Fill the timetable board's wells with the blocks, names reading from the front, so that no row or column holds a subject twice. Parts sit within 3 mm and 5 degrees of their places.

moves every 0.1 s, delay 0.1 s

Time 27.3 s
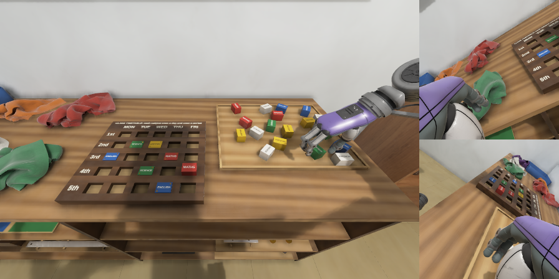C544 R581581322500600501400500501054t514512624i524581626m507581625r490540566e622530254 L374554254500600500518500402096t515512623i521394624m504394625r487393622e387563186 E490544

R548505505
R534509504
R521511503
R510508502
hold
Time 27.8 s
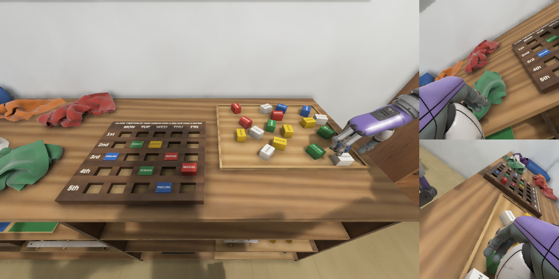C544 R603584323500600500400500501054t514512624i524581626m507581625r490540566e622530255 L374554254500600500518500402096t515512623i521394624m504394625r487393622e387563186 E490544

hold
R499500500500500500500
hold
R500502500t501503500i500497500m500497500
R500509501t501505500i500495500m500495500
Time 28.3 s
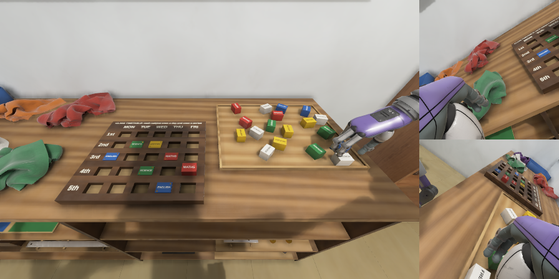C544 R604585324500600500400500501054t514512624i524581626m507581625r490540566e622530255 L374554254500600500518500402096t515512623i521394624m504394625r487393622e387563186 E490544

R500516501i500495500
R500518501t500505500i500495500m500495500
R500514500t500504500i500494500m500495500
R500507500t500504500i500494500m500495500
R500503500t499500500i500494500m500495500
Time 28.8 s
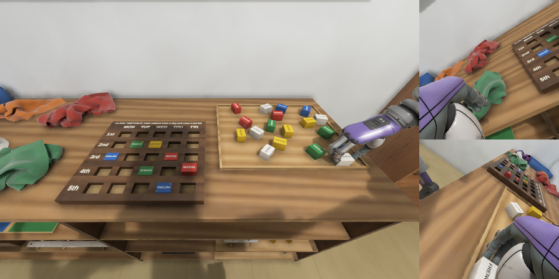C544 R604592324500600500400500501040t515518625i524573626m507573625r490540566e621531256 L374554254500600500518500402096t515512623i521394624m504394625r487393622e387563186 E490544

Rt500504499i500498499m500499499
Rt501510498i499497499m499498499r500500498
Rt502517497i499496499m499496499r500500497
Ri499494499m500495499
R500498500i499492498m500493498r500500497
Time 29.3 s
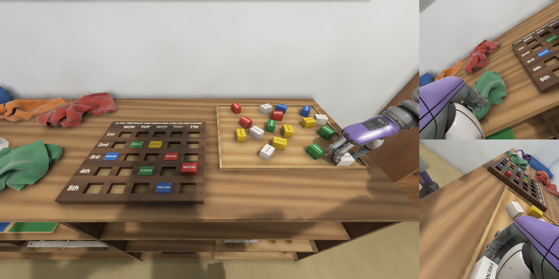C544 R604592324500600500400500501038t515520624i524572625m506573625r490540563e621531257 L374554254500600500518500402096t515512623i521394624m504394625r487393622e387563186 E490544

R500489500r500500497
R499479500
R494473502i499492499r500501497
R487473504
R473479507
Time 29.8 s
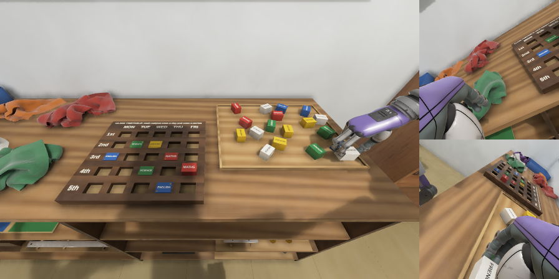C544 R602583324500600500400500501037t515520624i524572625m506572625r490541559e622531256 L374554254500600500518500402096t515512623i521394624m504394625r487393622e387563187 E490544

R459487510t500514497r500501498
R447494513
R439498515
R436500516r500501499
R433500516e485496530
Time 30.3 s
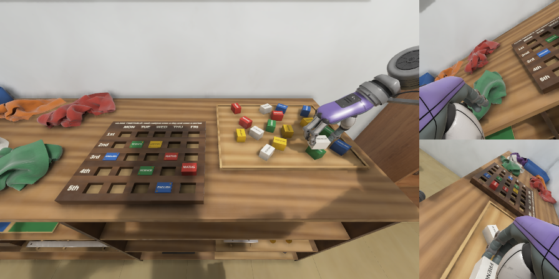C544 R578579330501600500400501501037t515520624i523572626m506572625r490542557e619530262 L374554254500600500518500402096t515512623i521394624m504394625r487393622e387563186 E490544

R433500516e482493532
R435499517
R436500516
R434500516
R434500516501500501500e466495536
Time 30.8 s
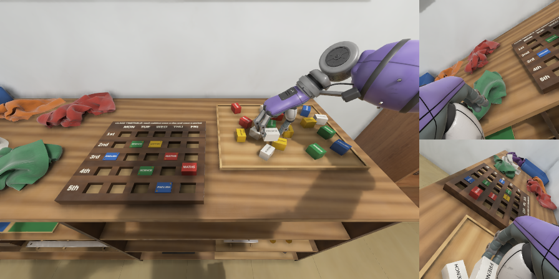C544 R544578339501600500400501501037t515520624i523572626m506572625r490543556e609527279 L374554254500600500518500402096t515512623i521394624m504394625r487393622e387563186 E490544

R435500517e462495535
R434500517e458497534
R434501517500500501500e453498532
R433499517e449496529
R435500517
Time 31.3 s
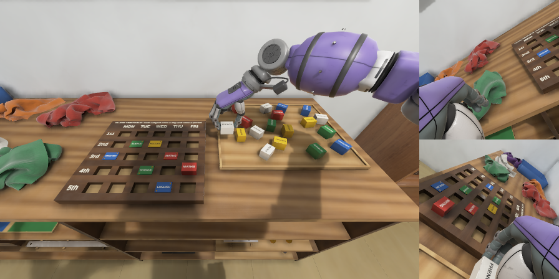C544 R509579347500600499400500500037t515520624i523572626m506572625r490543556e588526297 L374553254500600500518500402096t515512623i521394624m504394625r487393622e387563187 E490544

R443506515
R452511513
R467518509
R481521506
R491515503
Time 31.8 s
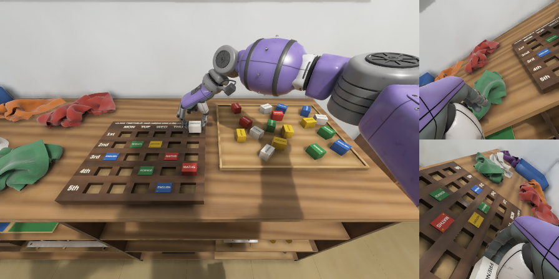C544 R485584353499600499400499500037t515520624i523572626m506572625r490543556e564528307 L374554254500600500518500402096t515512623i521394624m504394625r487393622e387563186 E490544

hold
hold
R501500500
hold
Rt502515497
hold
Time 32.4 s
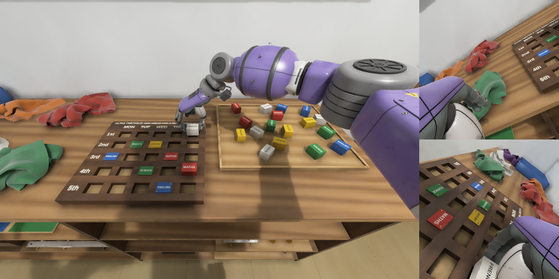C544 R484587354499600500400499501037t515520624i523572626m506572625r490543556e562531307 L374554254500600500518500402096t515512623i521394624m504394625r487393622e387563186 E490544

R501500501
hold
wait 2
R500501500
R500503499499500500500
R500504499
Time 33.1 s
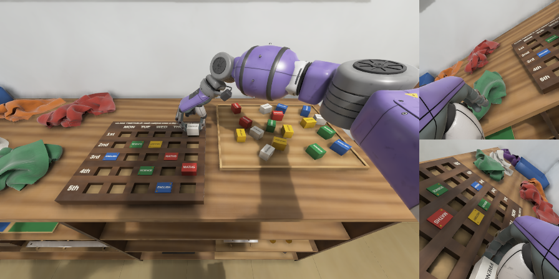C544 R484587354499600500400499501037t515520624i523572626m506572625r490543556e562531307 L374554254500600500518500402096t515512623i521394624m504394625r487393622e387563186 E490544

R500505500499500500500e497500501
R500506500
R500506500
R501507500
R500506500
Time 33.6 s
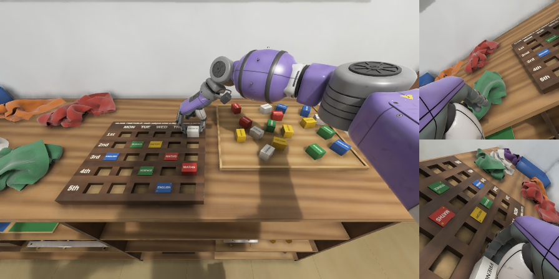C544 R484590354499600499400499501037t515520624i523572626m506572625r490543556e561532307 L374554254500600500518500402096t515512623i521394624m504394625r487393622e387564186 E490544

R500504500
R500502500
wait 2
Rt501510499i500494499m500495499
R500502500t500503500i500498500m500499500
Rt500499500i500501500m500501500
R500501500t500499500i500502500m500502500
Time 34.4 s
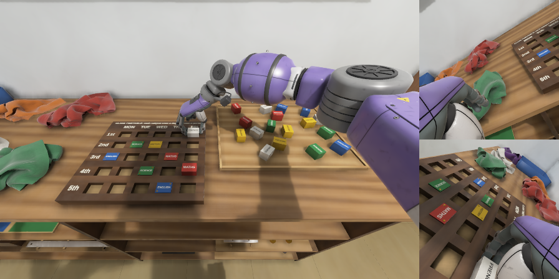C544 R484591354499600499400499501039t515519624i524572626m506572625r490543556e561533307 L374554254500600500518500402096t515512623i521394624m504394625r487393622e387564186 E490544

R500498500t500498500i500502500m500502500
R500495500t500498500i500502500m500502500
R500489500t500496500i500506500m500505500r500499502
R501484500t500497500r500499505
R507481500r500497506
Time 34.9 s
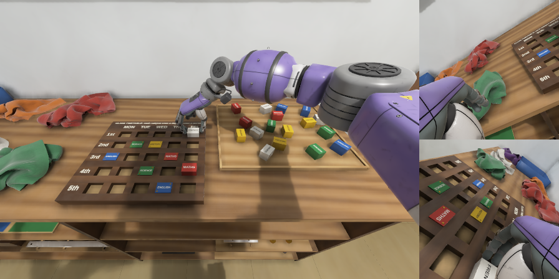C544 R484588354499600499400499501047t515515624i524577626m506577625r490542557e561532307 L374554254500600500518500402096t515512623i521394624m504394625r487393622e387563186 E490544

R515482499i500501500r500498506
R531485499r500499505e526490494
R545492498500499500500e534493491
R561496498e545498485
R568500498500499499500r500500501e547500480
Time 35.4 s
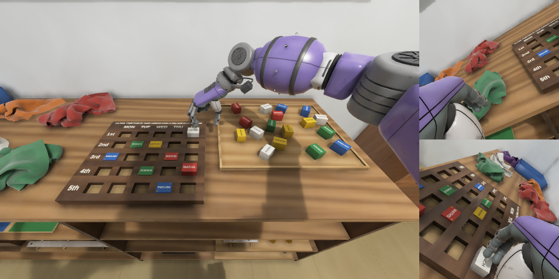C544 R499581353499600499400499500050t515514624i524580626m506579625r490540565e571528305 L374554254500600500518500402096t515512623i521394624m504394625r487393622e387564186 E490544

R565503498
R556504498
R538509498500499500500
R523510500
R510508500
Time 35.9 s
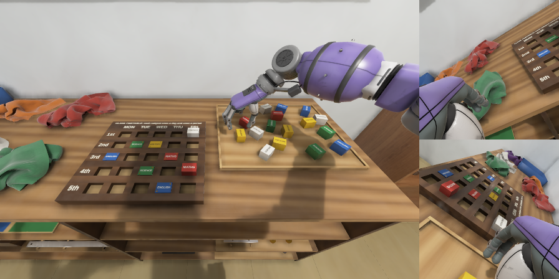C544 R526584352499600500400499499050t515514624i524580626m506579625r490540566e591530296 L374554254500600500518500402096t515512623i521394624m504394625r487393622e387564186 E490544

R504503500
hold
R500500500
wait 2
R499500500
hold
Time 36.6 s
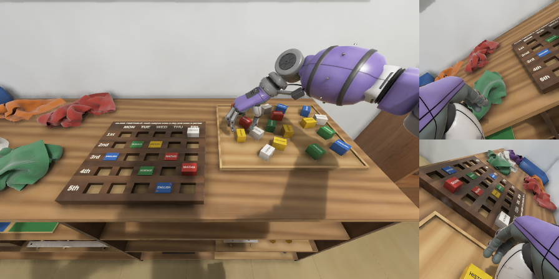C544 R528585352500600500400500499050t515514624i524580626m506579625r490540566e592531295 L374554254500600500518500402096t515512623i521394624m504394625r487393622e387563186 E490544

hold
hold
R499509500t500505500i500495500m500495500
R499518500
R500521500t500505500i500494500m500495500e499505500
R500516500t500504500i500494500m500495500
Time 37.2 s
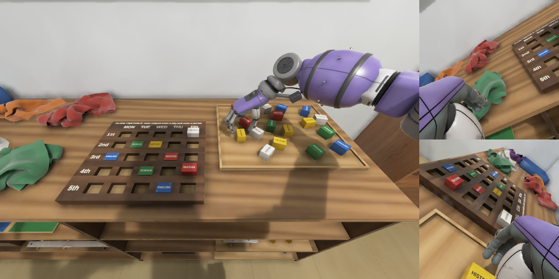C544 R527589352500600500400500499044t515517624i524576626m506576625r490540566e591532295 L374554254500600500518500402096t515512623i521394624m504394625r487393622e387564186 E490544

R500509500t500504500i500494500m500495500
Rt500504500i500493500m500495500
Rt500504500i500493500m500495500
Rt500504500i500493499m500495500
Rt500505500i500493499m500495500
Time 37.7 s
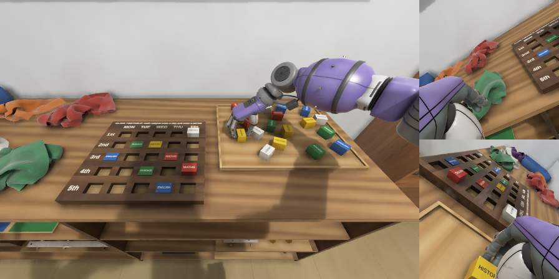C544 R528593352500600500400500499030t515523624i524567626m506568625r490540566e591533295 L374554254500600500518500402096t515512623i521394624m504394625r487393622e387563186 E490544

Rt500499500i500499500m500495500
Rt501505499i499497499m500499499
Rt501511497i499495498m500498498r500500498
R500498500t501518496i499493498m500496498r500500497
R500488500m499495498
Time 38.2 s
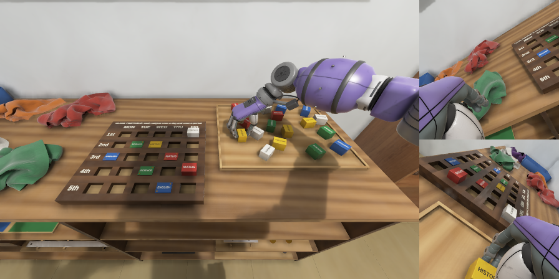C544 R527593352500600500400500499027t515523624i524564625m507565625r490540566e591533295 L374554254500600500518500402096t515512623i521394624m504394625r487393622e387563186 E490544

R499477500500501500500t502515497i499492498m499494498r500500497
R496471497500504500500i498491498m499493498r500500497
R490471494500508499500
R480478488500516499500r500500497
R471486481500523500500e509481493
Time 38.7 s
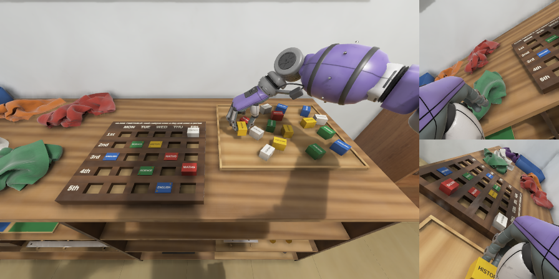C544 R526582351500600500400500504025t515525624i524564626m506565625r490540561e593529294 L374554254500600500518500402096t515512623i521394624m504394625r487393622e387563186 E490544

R466494477500527500500i499491497r500501497e506476494
R464498476500528500500e498475498
R463499477500528501500e490475503
R464501476499529501500t501515497r500501499e484480507
R465499477500528500500e480494512
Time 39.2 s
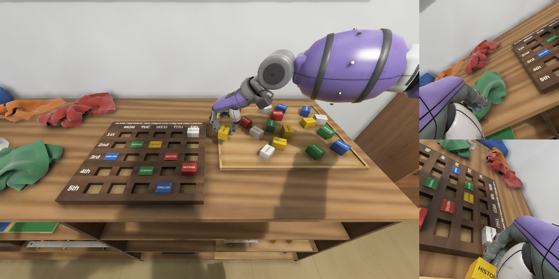C544 R509579340501600500412501548025t515524624i524564626m506565625r490541557e593517293 L374554254500600500518500402096t515512623i521394624m504394625r487393622e387563186 E490544

R462500475500531500500e472510519
R457500473500536501500t501515496i499492498r500501499e457512525
R452499471500539501500e438503527
R450499470500539501500e424496524
R453503470500538500500e417495517
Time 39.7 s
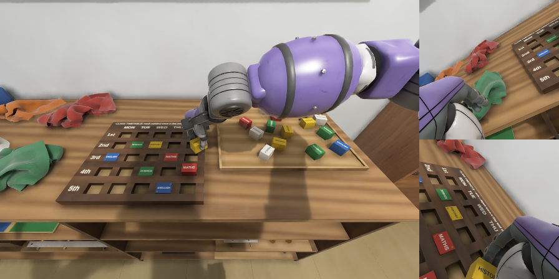C544 R488579327501600499453501588025t515524624i524564626m506565625r490543556e574518303 L374554254500600500518500402096t515512623i521394624m504394625r487393622e387564186 E490544

R460507475501533500500
R470515480500525500500
R480520487500516500500
R490520494500508500500
R496511497500503500500
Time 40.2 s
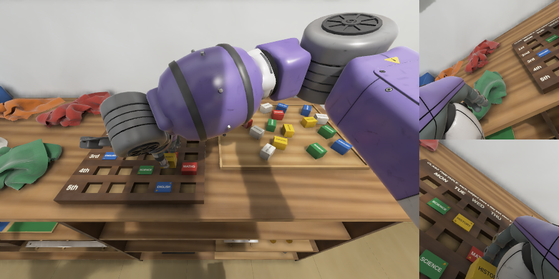C544 R470583315500600499503501600025t515524624i524564626m506565625r490543556e541519307 L374553253500600500518500402096t515512623i521394624m504394625r487393622e387563187 E490544

R499503499
hold
hold
R500501500
R500503499501499499500
R499505499
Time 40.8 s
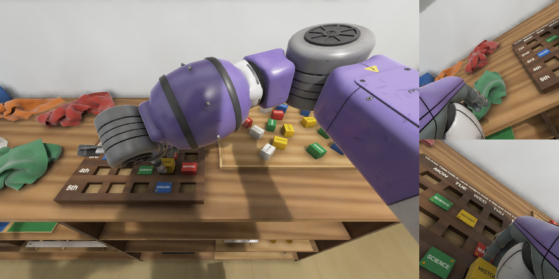C544 R468586314500600499506501600025t515524624i524564626m506565625r490543556e539521307 L374553253500600500518500402096t515512623i521394624m504394625r487393622e387563187 E490544

R499506499501499499500
R500507500
R500506500
R500506500
R500506500
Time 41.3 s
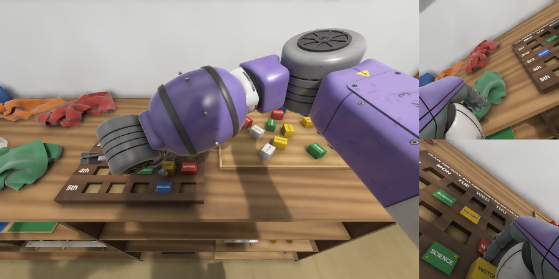C544 R468589314501600500504500600025t515524624i524564626m506565625r490543556e538522307 L374553253500600500518500402096t515512623i521394624m504394625r487393622e387563187 E490544

R500505500
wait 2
R500501500t500511497i499494498m500496498
Rt500504499i500498499m500498499
Rt500499500i500501500m500501500
R500500500t500499500i500501500m500501500
R500498500t500498500i500502500m500502500
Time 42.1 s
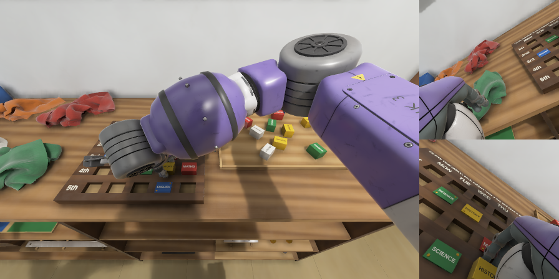C544 R468591314501600501504499600027t514523624i524565626m506566625r490543556e537524307 L374553253500600500518500402096t515512623i521394624m504394625r487393622e387563187 E490544

R500495500t500498500i500503500m500503500
R500489500t500495500i500507500m500506500r500499502
R501484501t501491500i500513500m500511500r500499505
R506480503t501490500i500513500m500512500r500499505
R513480505t501494500r500499506e516486500
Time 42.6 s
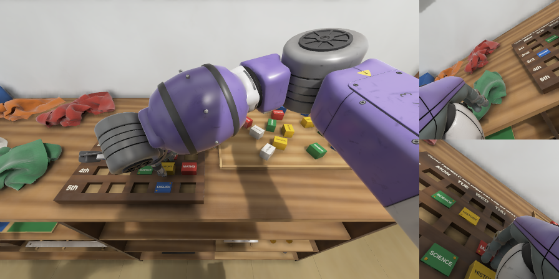C544 R468587314501600501504499600040t514518624i524573626m506573625r490542558e538522307 L374553253500600500518500402096t515512623i521394624m504394625r487393622e387563187 E490544

R526484511500501500500t500498500r500499505e529488501
R540490517r500499504e542490499
R553497522500501500500e557496497
R560499525500502500500e565500492
R564501527r500500501e566502486
